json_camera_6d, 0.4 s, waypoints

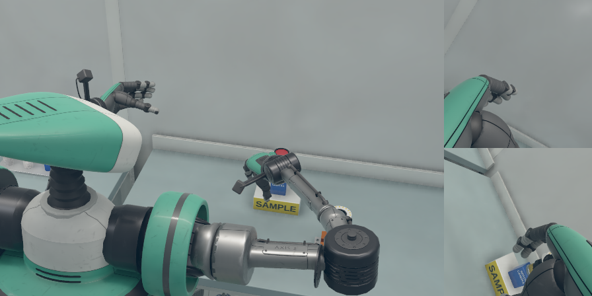R 95 97 1555, 10 61 78, -42 -69 59, 60, tips 15 9 125, 24 84 126, 6 85 126, -10 40 66, -21 39 59. L -170 -122 1497, 96 8 26, 18 57 -81, 96, tips 15 12 123, 21 -106 124, 4 -106 125, -13 -107 122, -28 -104 102. Base. Camera 1126, 1 -82 -57
{"right": {"position": [0.095, 0.097, 1.555], "rotation": [-0.900, 0.394, -0.189, -0.424, -0.686, 0.592], "gripper": 0.060, "thumb": [0.015, 0.009, 0.125], "index": [0.024, 0.084, 0.126], "middle": [0.006, 0.085, 0.126], "ring": [-0.010, 0.040, 0.066], "little": [-0.021, 0.039, 0.059]}, "left": {"position": [-0.170, -0.122, 1.497], "rotation": [0.213, -0.821, -0.530, 0.175, 0.566, -0.806], "gripper": 0.096, "thumb": [0.015, 0.012, 0.123], "index": [0.021, -0.106, 0.124], "middle": [0.004, -0.106, 0.125], "ring": [-0.013, -0.107, 0.122], "little": [-0.028, -0.104, 0.102]}, "base": [0.000, 0.000, 0.000]}

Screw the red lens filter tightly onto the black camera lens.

{"right": {"position": [-0.041, 0.105, 1.612], "rotation": [-0.879, 0.374, -0.295, -0.476, -0.712, 0.516], "gripper": 0.060, "thumb": [0.015, 0.009, 0.125], "index": [0.023, 0.085, 0.126], "middle": [0.006, 0.085, 0.126], "ring": [-0.010, 0.040, 0.066], "little": [-0.021, 0.039, 0.059]}, "left": {"position": [-0.170, -0.122, 1.497], "rotation": [0.212, -0.821, -0.530, 0.175, 0.566, -0.806], "gripper": 0.096, "thumb": [0.015, 0.012, 0.123], "index": [0.021, -0.106, 0.124], "middle": [0.004, -0.106, 0.125], "ring": [-0.013, -0.107, 0.122], "little": [-0.028, -0.104, 0.102]}, "base": [0.000, 0.000, 0.001]}
